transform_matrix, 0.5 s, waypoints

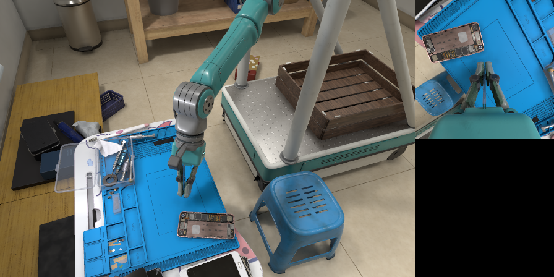R 785 483 49, 23 35 -91, 85 -53 1, 3. Camera 859 895 673, -21 -66 -72, -95 30 1
matrix: 0.483 0.845 0.228 0.785 0.769 -0.534 0.350 0.483 0.418 0.006 -0.908 0.049; gripper: 0.003

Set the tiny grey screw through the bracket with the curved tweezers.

matrix: 0.476 0.850 0.227 0.804 0.770 -0.527 0.359 0.557 0.424 0.004 -0.905 0.048; gripper: 0.006
